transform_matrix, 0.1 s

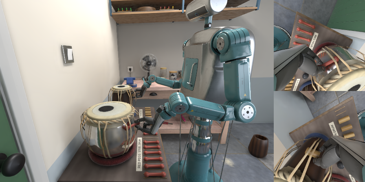R 504 -245 181, 94 31 -16, -13 -11 -98, 8, tips 16 31 123, 15 65 125, 7 44 63. L 460 288 200, 89 -43 -13, 10 -9 99, 1, tips 15 -34 124, 16 -55 125, 6 -45 63. Base. Camera 449 854 526, 1 -96 -27, -100 -1 -3
right matrix: 0.323 -0.132 0.937 0.504 -0.944 -0.111 0.310 -0.245 0.063 -0.985 -0.161 0.181; gripper: 0.008; thumb: 0.016 0.031 0.123; index: 0.015 0.065 0.125; middle: 0.007 0.044 0.063
left matrix: 0.435 0.103 0.895 0.460 0.900 -0.095 -0.426 0.288 0.041 0.990 -0.134 0.200; gripper: 0.001; thumb: 0.015 -0.034 0.124; index: 0.016 -0.055 0.125; middle: 0.006 -0.045 0.063
base: 0.000 0.000 0.000

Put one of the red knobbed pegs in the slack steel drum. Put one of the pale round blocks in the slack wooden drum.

right matrix: 0.322 -0.132 0.937 0.507 -0.944 -0.111 0.309 -0.250 0.064 -0.985 -0.160 0.167; gripper: 0.000; thumb: 0.016 0.036 0.122; index: 0.016 0.058 0.124; middle: 0.007 0.045 0.063
left matrix: 0.433 0.103 0.895 0.477 0.900 -0.096 -0.424 0.306 0.042 0.990 -0.134 0.198; gripper: 0.000; thumb: 0.018 -0.050 0.119; index: 0.018 -0.039 0.119; middle: 0.006 -0.045 0.062
